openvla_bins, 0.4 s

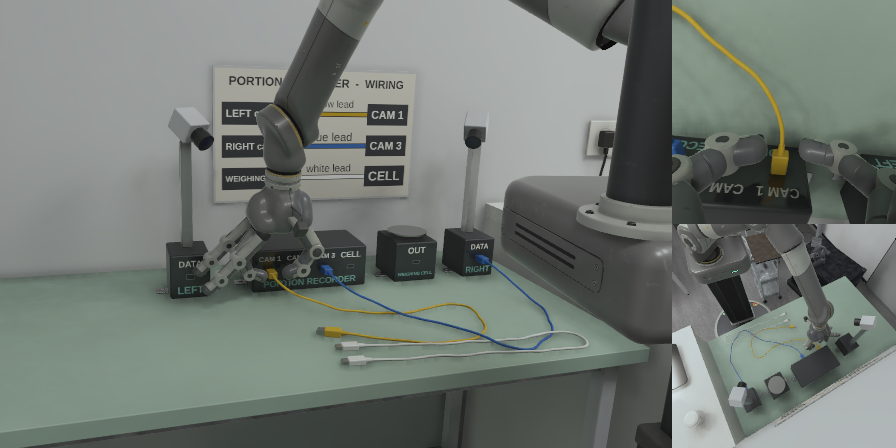R -109 96 1153, -12 91 40, -92 5 -39, 27, tips 0 -27 158, 30 123 159, 0 23 160, -30 125 157. Camera 1225, 4 -97 -25

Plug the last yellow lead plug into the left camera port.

147 119 95 131 78 118 39 128 130 128 128 128 128 128 127 128 128 128 128
